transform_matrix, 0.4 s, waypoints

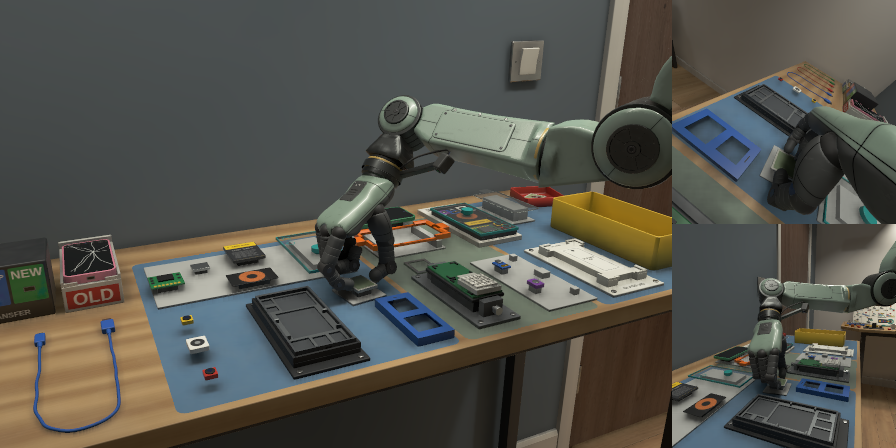R 71 553 14, -9 -14 -99, -84 54 0, 17, tips 22 30 129, 23 79 131, 8 52 90, -13 48 80. Base. Camera -693 214 408, 85 42 -33, 44 -90 -1
matrix: -0.527 -0.845 -0.094 0.071 -0.832 0.535 -0.144 0.553 0.172 0.003 -0.985 0.014; gripper: 0.017; thumb: 0.022 0.030 0.129; index: 0.023 0.079 0.131; middle: 0.008 0.052 0.090; ring: -0.013 0.048 0.080
base: 0.000 0.000 0.000

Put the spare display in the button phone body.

matrix: -0.527 -0.845 -0.094 0.072 -0.832 0.535 -0.144 0.553 0.172 0.003 -0.985 0.022; gripper: 0.001; thumb: 0.023 0.039 0.126; index: 0.024 0.071 0.127; middle: 0.008 0.052 0.083; ring: -0.013 0.049 0.074
